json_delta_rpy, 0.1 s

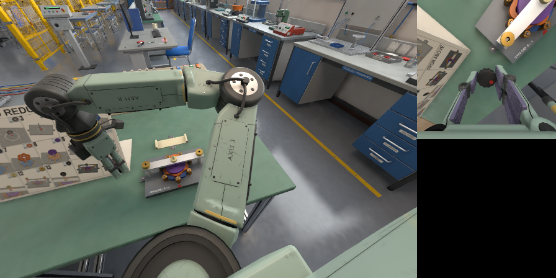R 580 145 126, 1 1 -100, -81 -59 -1, 35. Base. Camera 230 -30 521, 64 -26 -72, -38 -93 0

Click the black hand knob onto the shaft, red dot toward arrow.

{"arm": {"position": {"x": -0.1, "y": -23.5, "z": 3.7}, "rotation": {"roll": 0.0, "pitch": 0.0, "yaw": -2.1}, "grip": 0.23}}
